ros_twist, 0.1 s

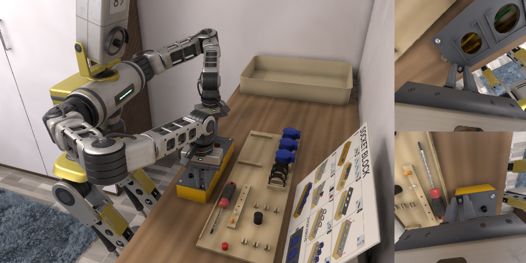R 413 -120 70, 0 0 -100, -100 -4 0, 16. L 350 162 70, 0 0 -100, -77 -64 0, 16. Base. Camera 675 -836 707, -31 80 -51, 94 34 -4

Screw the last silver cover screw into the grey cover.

right_twist: {linear: {x: 0.002, y: -0.001, z: 0.022}, angular: {x: 0.00, y: 0.00, z: 1.66}}
right_gripper: {position: 0.016}
left_twist: {linear: {x: 0.001, y: 0.000, z: 0.021}, angular: {x: 0.00, y: 0.00, z: 1.66}}
left_gripper: {position: 0.016}
cmd_vel: {linear: {x: 0.000, y: 0.000}, angular: {z: 0.00}}
